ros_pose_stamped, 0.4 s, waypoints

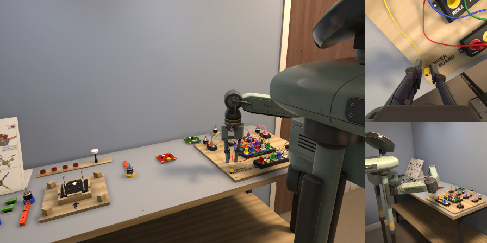R 621 -14 65, 0 0 -100, -62 -78 0, 20. Base. Camera -170 516 539, 88 -35 -31, -39 -92 -5
pose: {position: {x: 0.6212, y: -0.0139, z: 0.0653}, orientation: {x: -0.944, y: 0.331, z: 0.000, w: 0.001}}
gripper: {position: 0.0204}
base: {forward: 0.0000, left: 0.0000, turn_left: 0.000}

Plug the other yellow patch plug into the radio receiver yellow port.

pose: {position: {x: 0.6093, y: -0.0056, z: 0.0308}, orientation: {x: -0.945, y: 0.326, z: 0.000, w: 0.001}}
